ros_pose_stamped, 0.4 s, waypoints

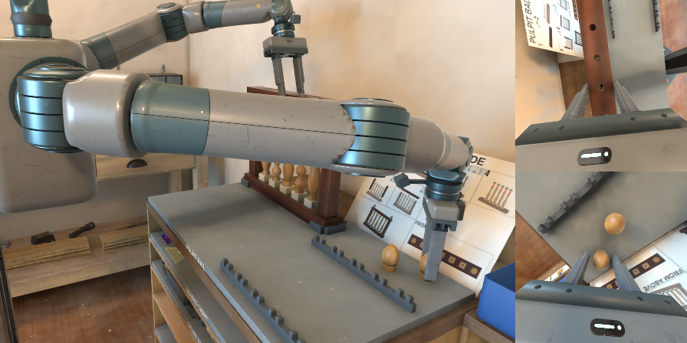R 750 -395 47, 1 0 -100, 70 71 1, 55. L 717 115 363, 1 -32 -95, -100 -1 0, 56. Base. Camera 33 -869 497, 48 82 -30, 87 -50 3
right_pose: {position: {x: 0.7503, y: -0.3945, z: 0.0468}, orientation: {x: 0.380, y: 0.925, z: 0.003, w: 0.002}}
right_gripper: {position: 0.0555}
left_pose: {position: {x: 0.7165, y: 0.1154, z: 0.3628}, orientation: {x: 0.701, y: -0.695, z: 0.115, w: 0.111}}
left_gripper: {position: 0.0559}
base: {forward: 0.0000, left: 0.0000, turn_left: 0.000}

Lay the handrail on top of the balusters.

right_pose: {position: {x: 0.7501, y: -0.3939, z: 0.0468}, orientation: {x: 0.380, y: 0.925, z: 0.003, w: 0.002}}
left_pose: {position: {x: 0.7169, y: 0.1157, z: 0.3489}, orientation: {x: 0.701, y: -0.695, z: 0.116, w: 0.111}}
left_gripper: {position: 0.0417}
base: {forward: -0.0001, left: 0.0001, turn_left: 0.000}
